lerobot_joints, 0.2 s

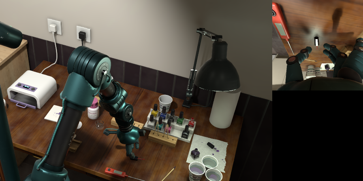R joints -34 30 127 12 14 -26, 452 212 60, 24 -8 -97, 55 84 7, 35, tips 0 -28 144, 35 102 129, 12 25 147, -12 25 147, -35 102 129. Camera -64 -776 1299, 35 69 -63, 91 -41 6
{"j1.pos": -34.2, "j2.pos": 29.9, "j3.pos": 126.9, "j4.pos": 11.9, "j5.pos": 13.8, "j6.pos": -26.1, "grip.pos": 28, "thumb_x.pos": 0.0, "thumb_y.pos": -27.8, "thumb_z.pos": 144.4, "index_x.pos": 34.5, "index_y.pos": 102.0, "index_z.pos": 129.5, "middle_x.pos": 11.5, "middle_y.pos": 25.3, "middle_z.pos": 146.6, "ring_x.pos": -11.5, "ring_y.pos": 25.0, "ring_z.pos": 146.8, "little_x.pos": -34.5, "little_y.pos": 102.1, "little_z.pos": 129.5}

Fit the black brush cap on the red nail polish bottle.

{"j1.pos": -33.8, "j2.pos": 32.4, "j3.pos": 127.2, "j4.pos": 11.7, "j5.pos": 11.1, "j6.pos": -26.0, "grip.pos": 22, "thumb_x.pos": 0.0, "thumb_y.pos": -21.8, "thumb_z.pos": 143.4, "index_x.pos": 34.5, "index_y.pos": 100.0, "index_z.pos": 131.5, "middle_x.pos": 11.5, "middle_y.pos": 21.3, "middle_z.pos": 145.6, "ring_x.pos": -11.5, "ring_y.pos": 20.0, "ring_z.pos": 145.8, "little_x.pos": -34.5, "little_y.pos": 100.1, "little_z.pos": 131.4}
